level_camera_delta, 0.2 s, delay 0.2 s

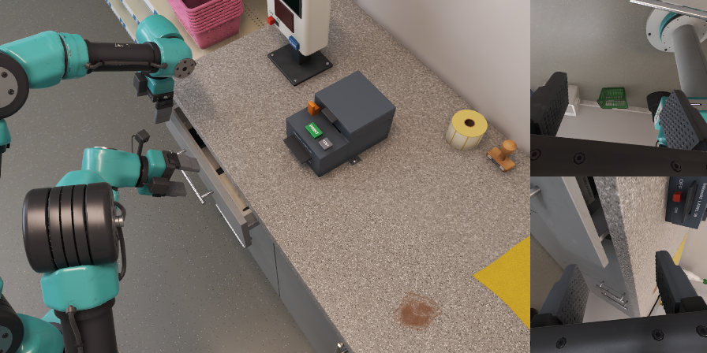R -237 939 566, 79 59 19, 51 -80 32, 69. L -334 918 767, -30 93 -19, 53 0 -85, 94. Camera 1001, -5 86 51, 100 6 0

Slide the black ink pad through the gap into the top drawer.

R497488494500500500501 L492487500500500500500
